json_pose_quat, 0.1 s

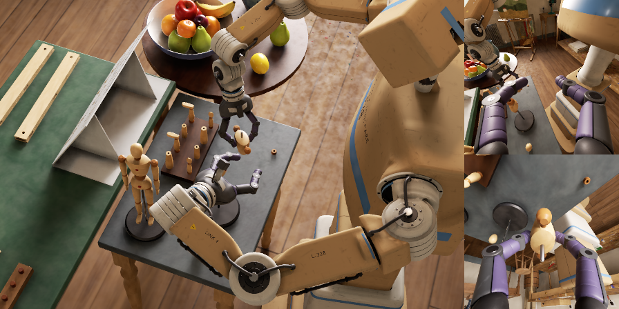R 379 -202 918, -21 26 -94, -87 -49 6, 30, tips 0 -22 145, 0 24 146. L 344 68 1194, -48 -80 -35, -85 53 -4, 43, tips 0 30 146, 0 -30 147. Base. Camera 292 918 2464, 6 -57 -82, -99 -14 3
{"right": {"position": [0.379, -0.202, 0.918], "rotation": [0.061, -0.849, 0.499, 0.162], "gripper": 0.030, "thumb": [0.000, -0.022, 0.145], "index": [0.000, 0.024, 0.146]}, "left": {"position": [0.344, 0.068, 1.194], "rotation": [0.490, 0.390, -0.724, 0.289], "gripper": 0.043, "thumb": [0.000, 0.030, 0.146], "index": [0.000, -0.030, 0.147]}, "base": [0.000, 0.000, 0.000]}

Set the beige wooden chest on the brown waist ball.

{"right": {"position": [0.383, -0.177, 0.968], "rotation": [0.071, -0.806, 0.564, 0.165], "gripper": 0.015, "thumb": [0.000, 0.003, 0.135], "index": [0.000, -0.013, 0.128]}, "left": {"rotation": [0.489, 0.390, -0.724, 0.289], "gripper": 0.044}}
